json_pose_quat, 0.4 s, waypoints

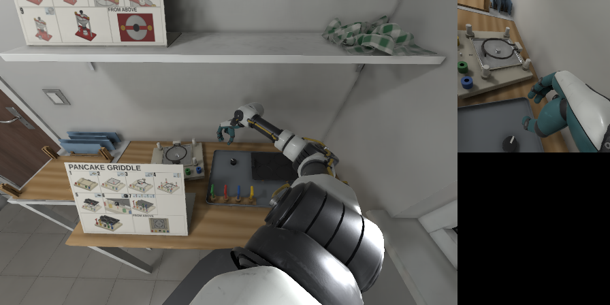R 470 -522 997, 3 22 -98, 100 2 3, 33, tips 15 22 124, 24 70 125, 6 69 125, -10 40 66, -21 39 59. Base. Head -49 46. Camera 44 -67 1556, 46 -52 -72, -75 -66 0
{"arm": {"position": [0.470, -0.522, 0.997], "rotation": [0.068, -0.696, -0.710, -0.089], "gripper": 0.033, "thumb": [0.015, 0.022, 0.124], "index": [0.024, 0.070, 0.125], "middle": [0.006, 0.069, 0.125], "ring": [-0.010, 0.040, 0.066], "little": [-0.021, 0.039, 0.059]}, "base": [0.000, 0.000, 0.000], "head": [-0.850, 0.800]}

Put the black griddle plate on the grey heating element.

{"arm": {"position": [0.391, -0.542, 0.980], "rotation": [0.069, -0.538, -0.838, 0.067], "thumb": [0.015, 0.023, 0.124], "index": [0.024, 0.071, 0.125], "middle": [0.006, 0.070, 0.125], "ring": [-0.010, 0.040, 0.067], "little": [-0.021, 0.038, 0.059]}}
